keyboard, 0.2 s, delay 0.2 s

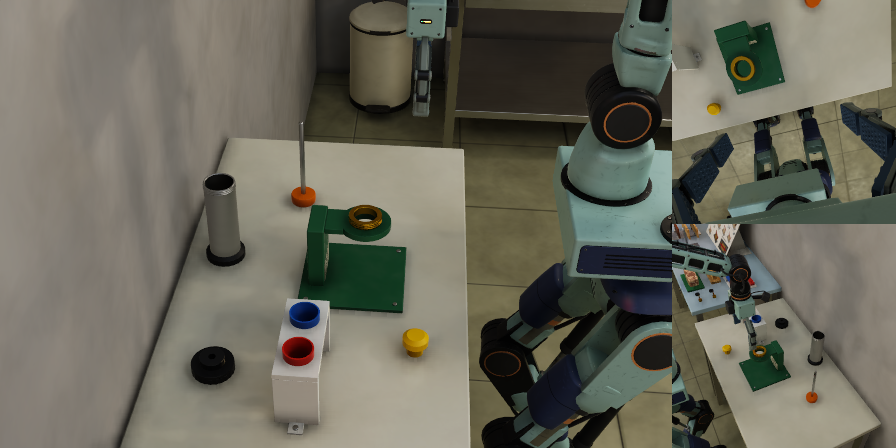R 141 782 1373, 0 100 0, 9 0 100, 138. Base. Camera 1133, 0 61 79, 100 0 0

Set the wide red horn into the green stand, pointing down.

B 0 1 0.0
